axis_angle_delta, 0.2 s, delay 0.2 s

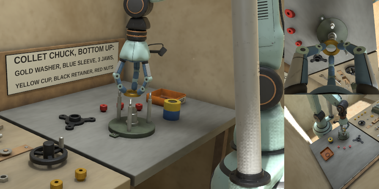R 305 113 133, 1 1 -100, -49 87 0, 37, tips 0 -26 145, 23 13 145, -25 13 145. Base. Camera -346 941 434, 57 -77 -29, -79 -61 6

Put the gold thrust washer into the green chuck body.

position: -0.4 -0.1 -3.5; rotation: -0.34 0.94 0.08 0.4; gripper: 2.2; thumb: 0.0 1.5 -0.6; index: -2.1 -1.2 -1.2; middle: 2.3 -1.2 -1.2
base: 0.0 0.0 0.0
